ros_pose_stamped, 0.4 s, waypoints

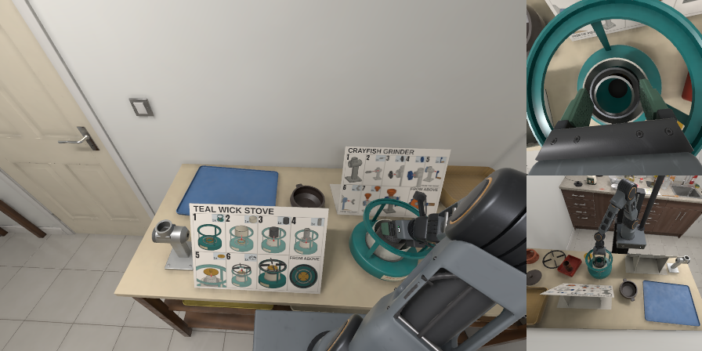R 412 -262 161, 55 -1 -84, -1 -100 1, 74. Base. Head 2 43. Camera 23 169 751, 73 3 -68, 4 -100 0
pose: {position: {x: 0.4119, y: -0.2623, z: 0.1606}, orientation: {x: 0.958, y: -0.006, z: 0.287, w: 0.006}}
gripper: {position: 0.0737}
base: {forward: 0.0000, left: 0.0000, turn_left: 0.000}
head: {pan: 0.036, tilt: 0.750}

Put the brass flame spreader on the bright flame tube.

pose: {position: {x: 0.4109, y: -0.2623, z: 0.1696}, orientation: {x: 0.958, y: -0.006, z: 0.287, w: 0.006}}
gripper: {position: 0.0742}
